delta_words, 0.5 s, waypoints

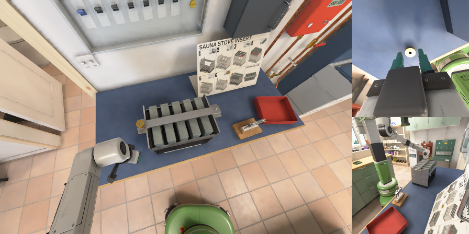R -204 610 52, -1 100 0, 99 1 -15, 42. Camera 649, 0 91 41, 100 0 0

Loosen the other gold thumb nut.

R right 4 up 112 away 7 cw 34
